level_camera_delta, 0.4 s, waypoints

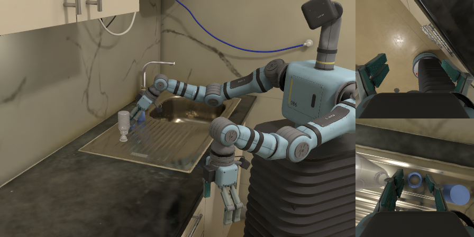R -200 627 1614, -59 80 8, 14 0 99, 54. L 126 596 875, 0 100 0, -42 0 91, 120. Camera 657, 1 36 93, 100 -2 0

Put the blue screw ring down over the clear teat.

R498506500500500500500 L500500500
